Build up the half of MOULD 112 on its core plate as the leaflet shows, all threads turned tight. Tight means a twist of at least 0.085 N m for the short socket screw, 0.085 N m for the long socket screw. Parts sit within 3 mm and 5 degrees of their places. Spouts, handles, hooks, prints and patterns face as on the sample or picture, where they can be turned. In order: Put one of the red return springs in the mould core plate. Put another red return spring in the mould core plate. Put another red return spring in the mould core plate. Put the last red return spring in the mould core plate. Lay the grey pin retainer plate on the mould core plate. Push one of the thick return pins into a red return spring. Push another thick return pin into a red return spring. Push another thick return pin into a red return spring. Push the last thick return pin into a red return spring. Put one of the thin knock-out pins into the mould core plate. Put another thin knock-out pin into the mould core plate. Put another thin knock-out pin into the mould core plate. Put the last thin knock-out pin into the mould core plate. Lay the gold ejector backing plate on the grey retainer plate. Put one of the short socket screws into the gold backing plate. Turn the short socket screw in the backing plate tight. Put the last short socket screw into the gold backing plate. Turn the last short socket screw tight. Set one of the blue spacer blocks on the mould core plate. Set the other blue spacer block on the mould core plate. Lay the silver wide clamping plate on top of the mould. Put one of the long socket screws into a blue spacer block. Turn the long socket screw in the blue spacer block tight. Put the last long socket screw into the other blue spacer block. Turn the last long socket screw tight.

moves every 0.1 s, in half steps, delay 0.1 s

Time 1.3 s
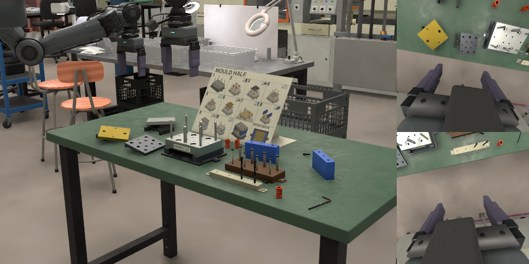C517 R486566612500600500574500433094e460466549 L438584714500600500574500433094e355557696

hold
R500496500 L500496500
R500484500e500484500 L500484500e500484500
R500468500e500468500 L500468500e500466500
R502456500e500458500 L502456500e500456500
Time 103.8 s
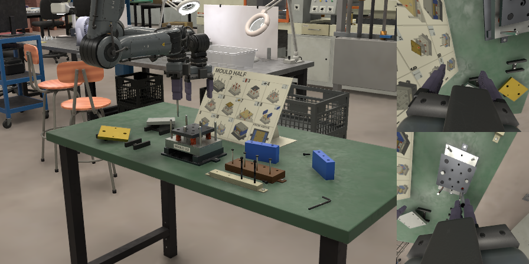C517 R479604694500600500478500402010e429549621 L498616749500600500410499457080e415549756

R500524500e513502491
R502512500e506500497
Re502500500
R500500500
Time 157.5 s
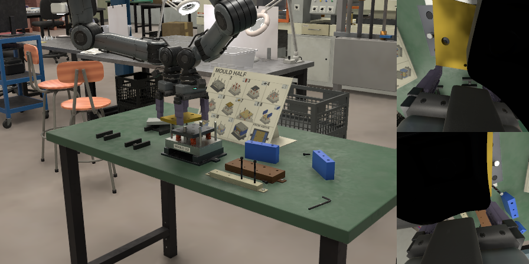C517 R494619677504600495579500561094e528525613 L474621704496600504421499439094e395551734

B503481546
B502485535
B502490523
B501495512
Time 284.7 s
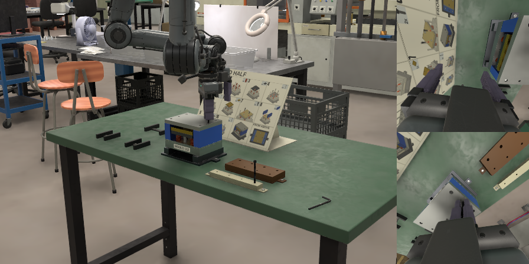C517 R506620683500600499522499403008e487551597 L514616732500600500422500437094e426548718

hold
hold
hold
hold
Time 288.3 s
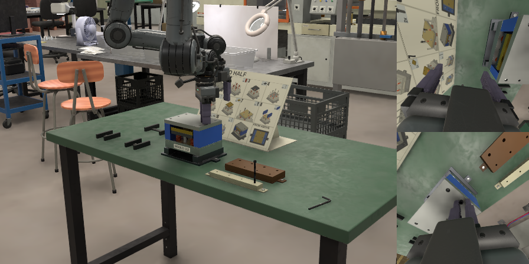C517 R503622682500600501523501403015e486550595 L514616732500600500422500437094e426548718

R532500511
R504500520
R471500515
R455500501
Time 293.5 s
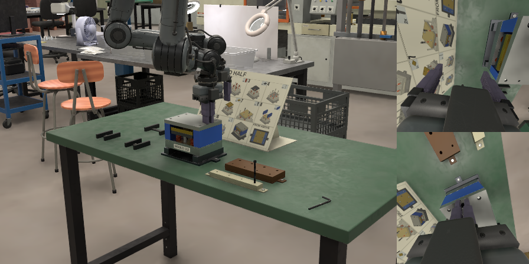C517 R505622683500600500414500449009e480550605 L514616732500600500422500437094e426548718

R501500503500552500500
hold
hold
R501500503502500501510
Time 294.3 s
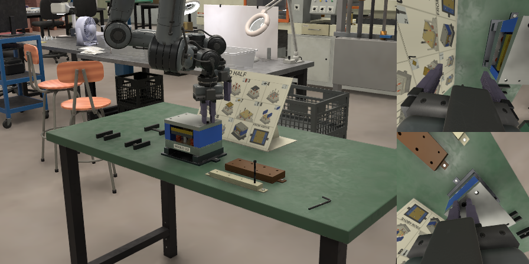C517 R505622683500600500403500477015e477550608 L514616732500600500422500437094e426548718

hold
hold
hold
R502490501
R503480497500498500500
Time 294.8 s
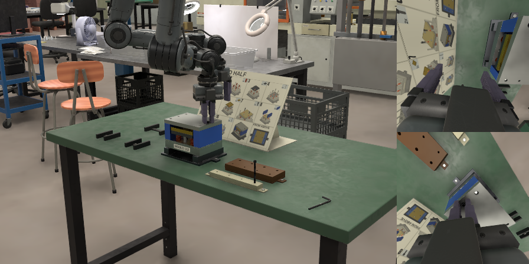C517 R505622683499600500403499477014e477550608 L514616732500600500422500437094e426548718

R507478486499490497500
R512484472498482499510
R523496453500476500500
R531506435500470500500
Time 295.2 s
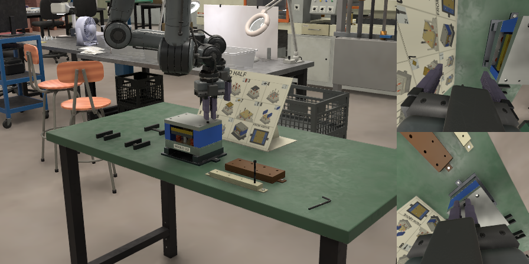C517 R508618679500600500405500468014e484551603 L515616732500600500422500437094e426548718

R536512421500466500500
R542512417500466500500
R540512416500466500500
R542514417500464500500
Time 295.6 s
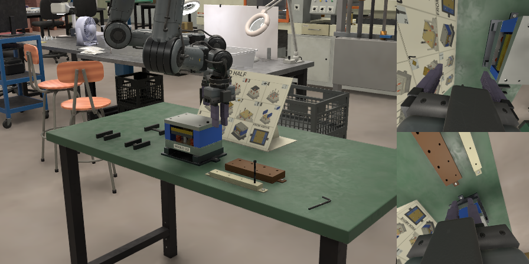C517 R516620662500600500417500445024e476549591 L514616732500600500422500437094e426548718

R542514417500464500500
R542512417500466500500
R542512417500466500500
R542512417501466498500
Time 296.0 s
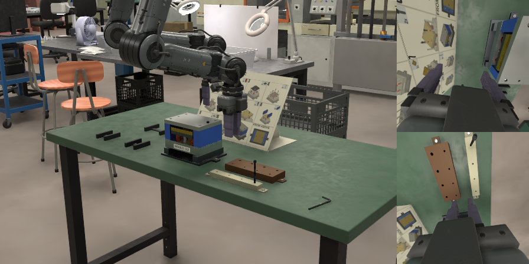C517 R525623643499600500435500424024e462544587 L514616732500600500422500437094e426548718

R542512417501466498500
R540512416498464499500
R538512420498466499500
R536510428500472500500
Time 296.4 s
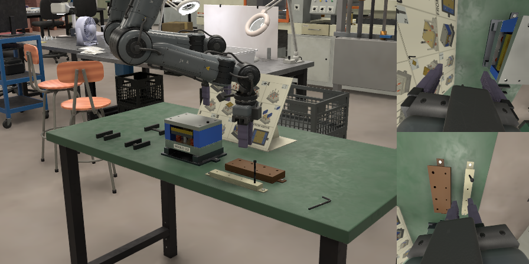C517 R534625625499600500458500409024e454542593 L514616732500600500422500437094e426548718

R526506450500480500500
R515504469498486499500
R505502485
hold
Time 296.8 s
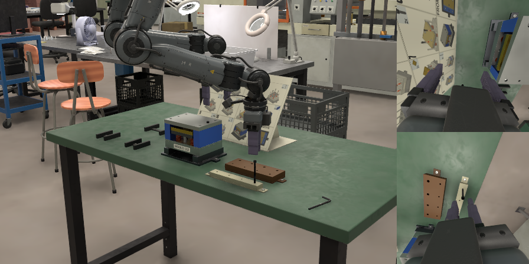C517 R539627615500600500471500404024e455543598 L514616732500600500422500437094e426548718

hold
hold
hold
R499508502500500500492
R501516503
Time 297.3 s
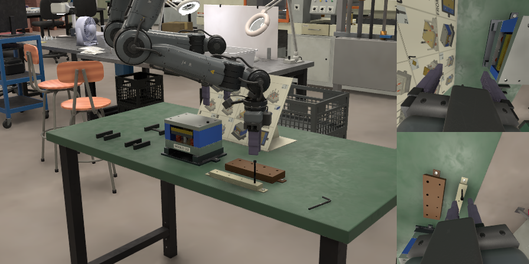C517 R539627615500600500471500404024e455543598 L514616732500600500422500437094e426548718

R502522501
R502528501
R501526503
R501518503
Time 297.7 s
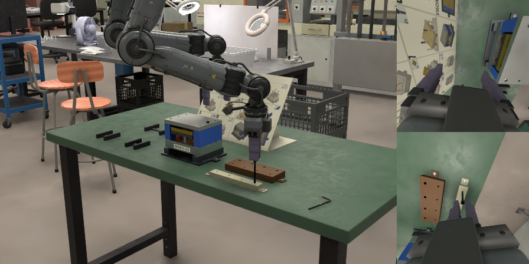C517 R539632615500600500471500404016e456544598 L514616732500600500422500437094e426548718

R500508500
hold
R500500500500500500484
hold
hold
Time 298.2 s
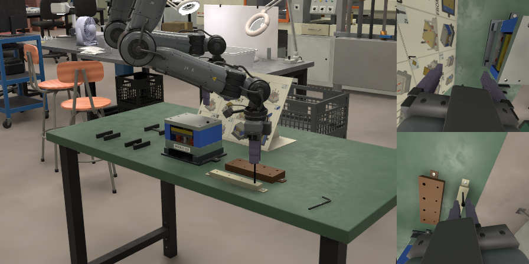C517 R539634615500600500471500404016e457544598 L514616732500600500422500437094e426548718

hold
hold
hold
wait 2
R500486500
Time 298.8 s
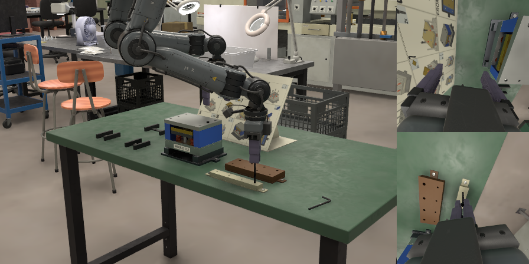C517 R539634615500600500471500404008e457544598 L514616732500600500422500437094e426548718

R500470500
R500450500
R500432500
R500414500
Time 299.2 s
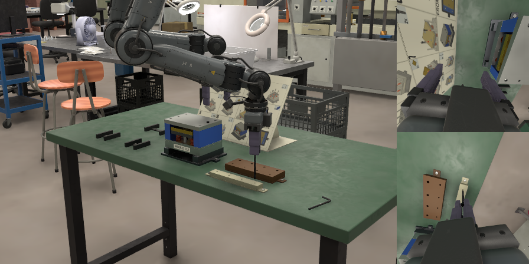C517 R539625615500600500471500404008e455543598 L514616732500600500422500437094e426548718

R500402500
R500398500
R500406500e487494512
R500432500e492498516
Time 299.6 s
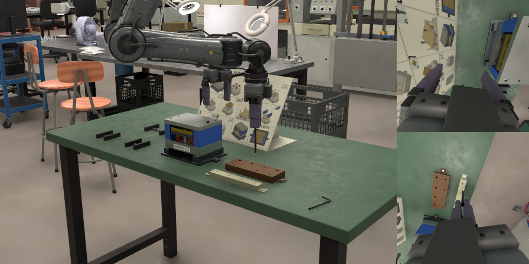C517 R539604615500600500471500404008e451541597 L514616732500600500422500437094e426548718

R500458500e497500508
R500480500e499500502
hold
hold
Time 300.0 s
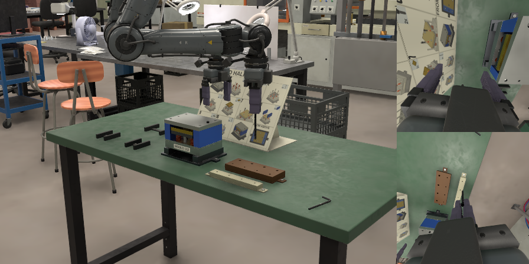C517 R539596615500600500471500404008e450541599 L514616732500600500422500437094e426548718

hold
B499501501
B497504508
B492511521
B487519535
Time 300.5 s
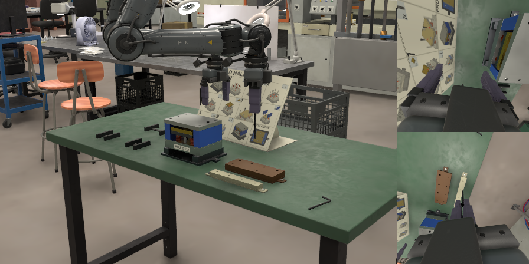C517 R539596617500600500473500404008e450541600 L512616734500600500424500436094e425548718

B481526548
B477531558
B474534566
B472536570
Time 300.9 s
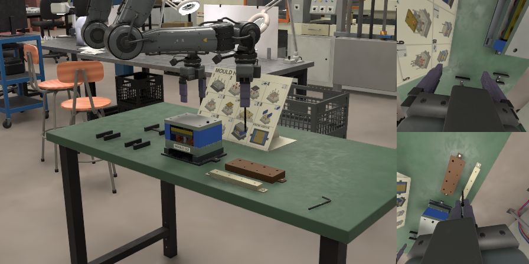C517 R532596638500600500488499401008e448541606 L487616749500600500435500424094e406548720

B471537571
B473536568
R501500498 B475533563
R503500500503500500500 B478528554
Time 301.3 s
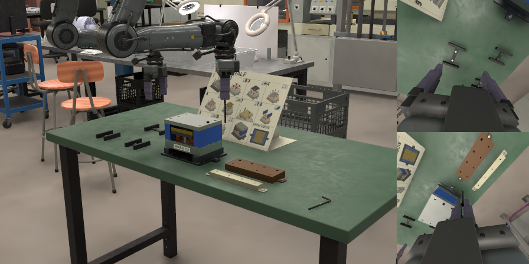C517 R517596665500600499510499400008e442541615 L450616763500600500452500412094e377548717

B483523543
R501498499 B489516531
B494508516
hold
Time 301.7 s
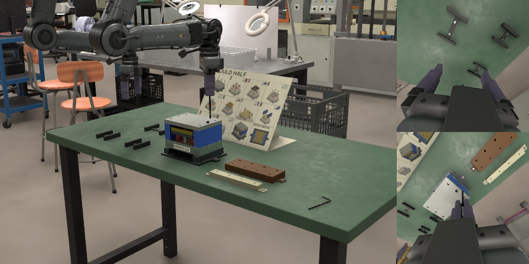C517 R506596678500600501521501402008e436541621 L428616768500600500463500407094e359548712

hold
hold
hold
hold
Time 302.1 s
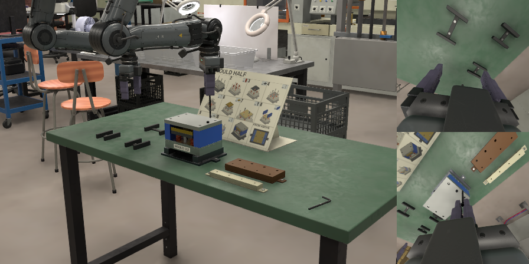C517 R507596678500600501521501402008e436541621 L428616767500600500463500407094e358548712

hold
R492498509500496500500
R482496519500492500500
R467494535500486500500
R452490551500480500500
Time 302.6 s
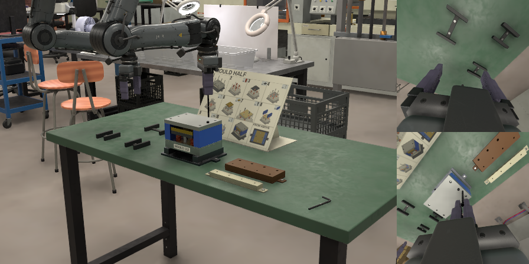C517 R505595680500600500524500403008e437541619 L428616767500600500463500407094e358548712

R441488563500474500500
R436488570501472501500
R432488571501472501500
R433488570500472500500
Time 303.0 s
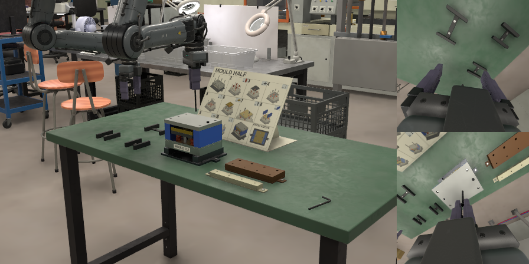C517 R493593693500600500542500409008e448542614 L428616767500600500463500407094e358548712

R445490559500476500500
R459496547501482501500
R474510528500486503500
R488520513501488501500
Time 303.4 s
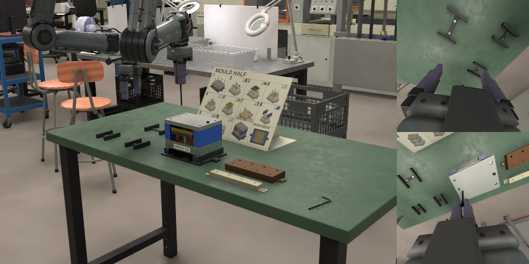C517 R480591705500600500557500418008e457546619 L428616767500600500463500407094e358548712

R494522505
R499518501500498500500
R501510501
hold
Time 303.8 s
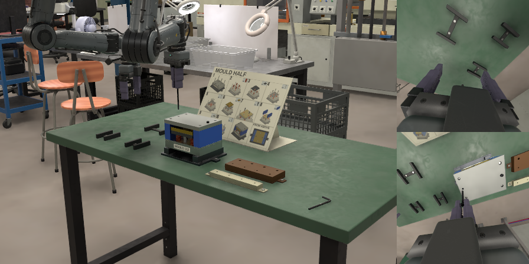C517 R479596707500600500562500421008e458546619 L428616767500600500463500407094e358548712

hold
R500508497
R500518497
R497524497
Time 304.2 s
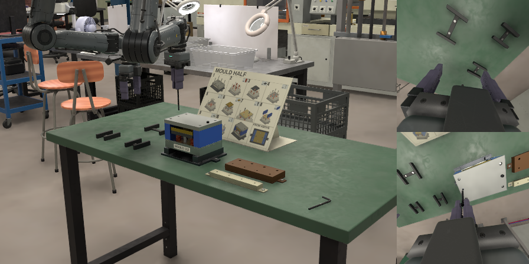C517 R479597707500600500562500421008e458546619 L428616767500600500463500407094e358548712

R499524499
R500518500
R500510500
R500508500
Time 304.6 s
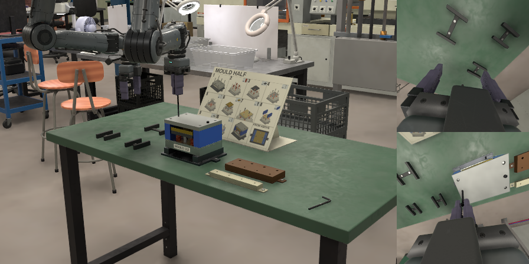C517 R479602707500600500562500421008e460546618 L428616767500600500463500407094e358548712

R500508500
R500506500
R500502500
hold
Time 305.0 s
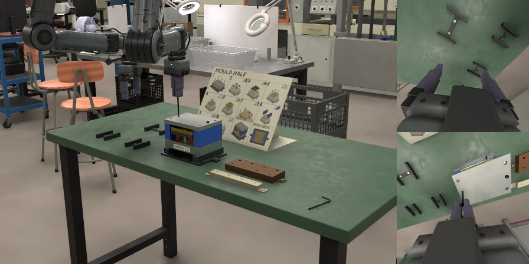C517 R479603707500600500562500421008e460546618 L428616767500600500463500407094e358548712

hold
R501512501
R501524501
R501536501
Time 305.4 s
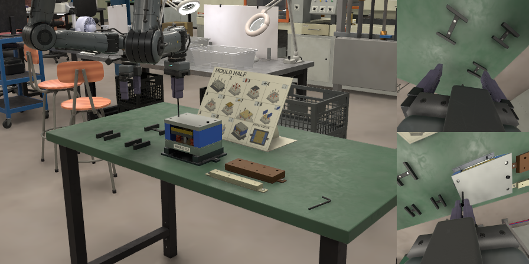C517 R479605707500600500562500421008e460546618 L428616767500600500463500407094e358548712

R500546500
R500550500
R500550500
R500542500
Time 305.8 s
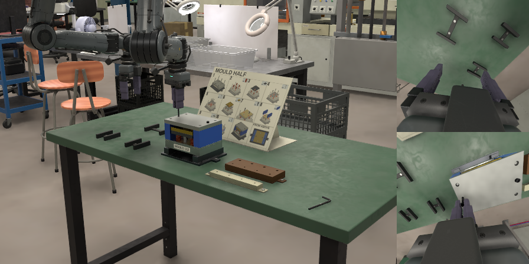C517 R479615707500600500562500421008e464547619 L428616767500600500463500407094e358548712

R500530500500500500510
R500516500500500500506
hold
R500502500
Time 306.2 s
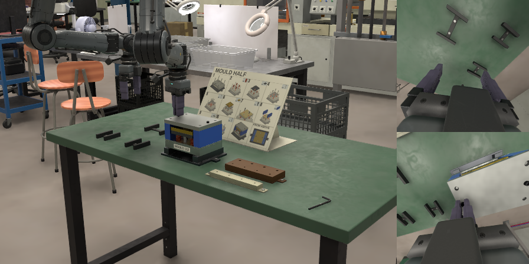C517 R479621707500600500562500421008e466547620 L428616767500600500463500407094e358548712

hold
hold
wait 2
R505502506
R511504512
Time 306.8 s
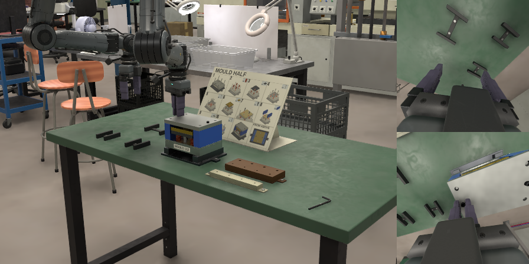C517 R479621707500600500562500421014e466547620 L428616767500600500463500407094e358548712

R505504517
R492502512
R473500497
R461500484
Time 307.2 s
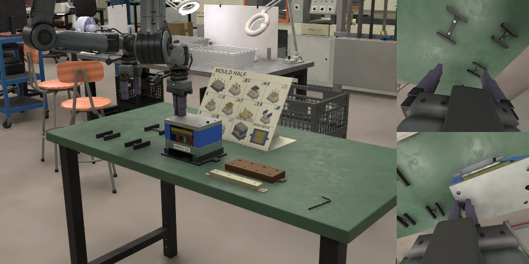C517 R480622709500600500562500421015e466548622 L428616767500600500463500407094e358548712

R476500476
R507500481
R534500499
R538500519
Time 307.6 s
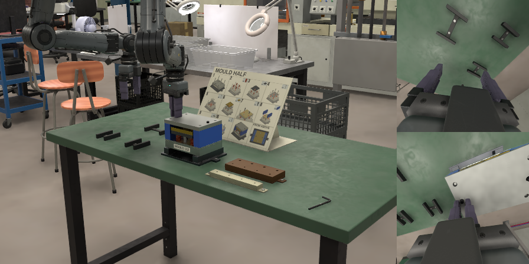C517 R477622705500600500562500422015e466546618 L428616767500600500463500407094e358548712

R521500524
R493498522
R482498513
R488500508
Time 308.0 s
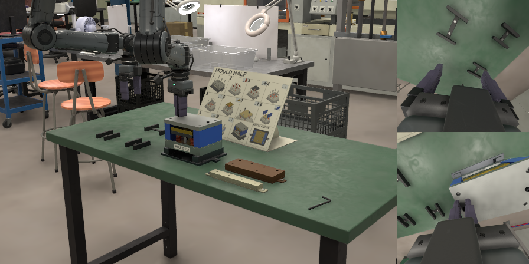C517 R481622709500600500562500421015e466548622 L428616767500600500463500407094e358548712

hold
hold
R472500495
R460500482
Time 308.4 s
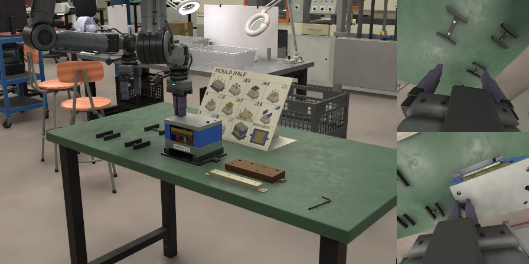C517 R480622709501600499562499421015e467548623 L428616767500600500463500407094e358548712

R476500476
R507498481
R534498499
R538500519
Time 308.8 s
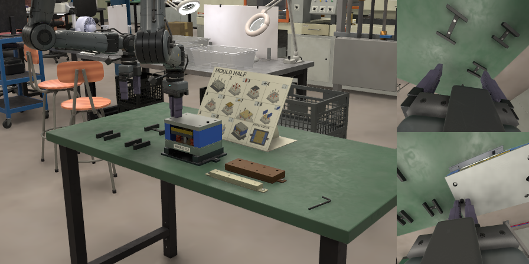C517 R477622705500600500562500421015e466546617 L428616767500600500463500407094e358548712

R523500525
R490500519
R463500501
R459500481
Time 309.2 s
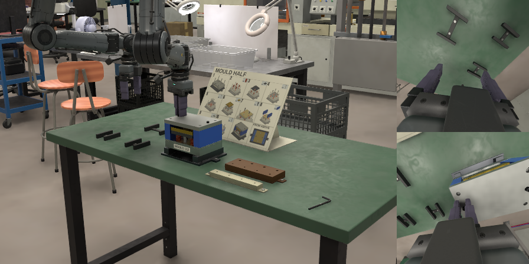C517 R480622709500600500561500421015e466548622 L428616767500600500463500407094e358548712

R477500477
R510500481
R535500501
R539500519
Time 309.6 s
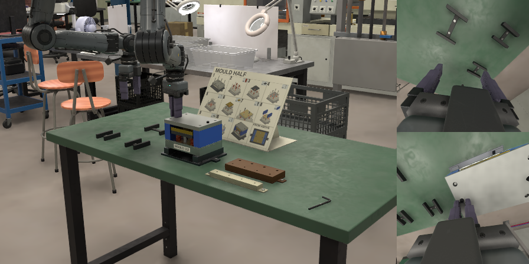C517 R477622705500600500562500421015e466546617 L428616767500600500463500407094e358548712

R523498525
R490498519
R465500499
R459502481
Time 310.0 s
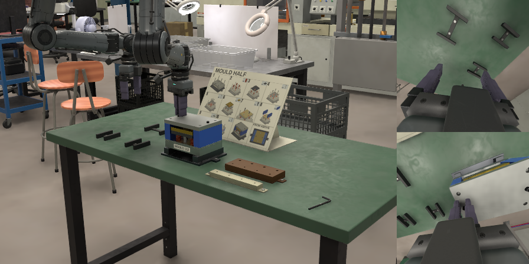C517 R480622709500600500561500421015e466548622 L428616767500600500463500407094e358548712

R476502476
R506500479
R534500499
R539500519
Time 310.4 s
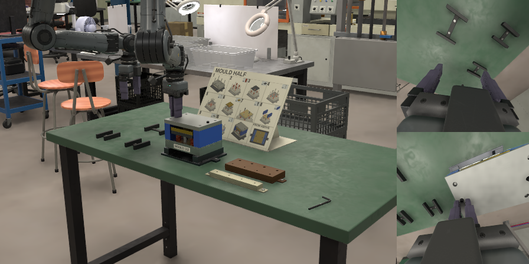C517 R477622705500600500562500422015e466546617 L428616767500600500463500407094e358548712

R523498525
R493498522
R464500502
R459502481
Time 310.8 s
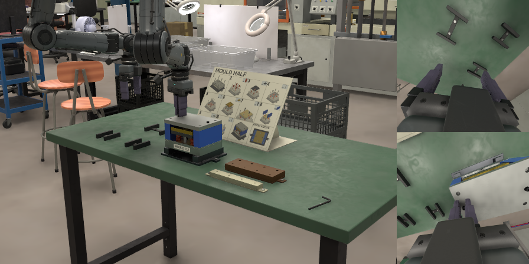C517 R480622709500600500561500421015e466548622 L428616767500600500463500407094e358548712

R473502473
R504500478
R534500499
R540500521
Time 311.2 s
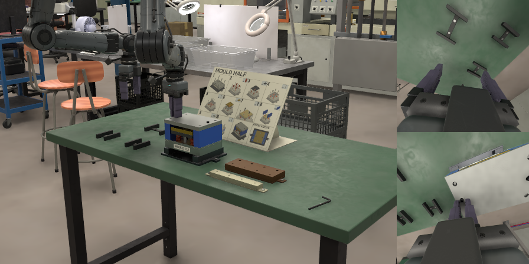C517 R477622705500600500562500422015e466546617 L428616767500600500463500407094e358548712

R524500527
R493498522
R464500502
R459500481
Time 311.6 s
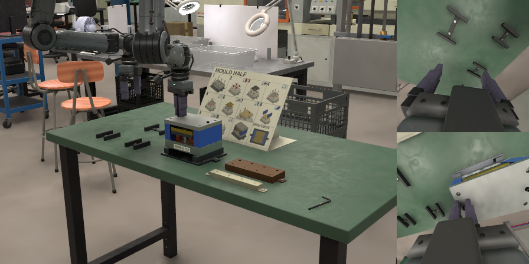C517 R481622709500600500561500421015e465548622 L428616767500600500463500407094e358548712

R475500474
R506500479
R533500498
R539500519
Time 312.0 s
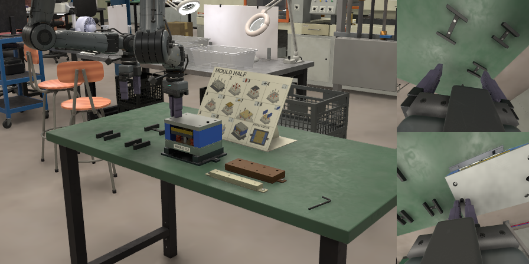C517 R477622705500600500562500421015e466546617 L428616767500600500463500407094e358548712

R523500525
R493500522
R467500502
R459500481
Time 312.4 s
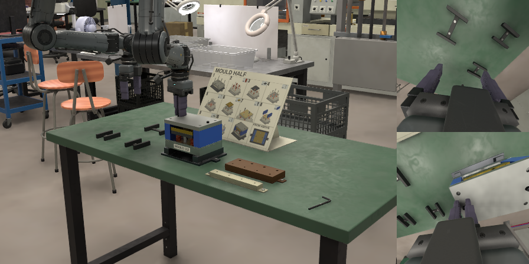C517 R480622709500600500561500421015e465548622 L428616767500600500463500407094e358548712

R475500474
R507500481
R534500499
R540500518
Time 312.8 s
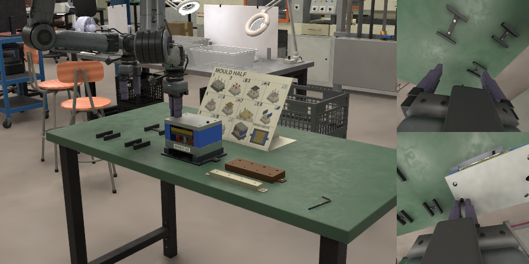C517 R477622705500600500562500422015e466546617 L428616767500600500463500407094e358548712

R527500519
R508500512
R496500504
hold
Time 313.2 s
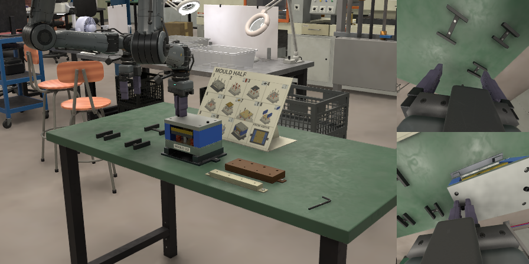C517 R481622708499600500562501421014e464548621 L428616767500600500463500407094e358548712

hold
hold
hold
R493500495500500500486
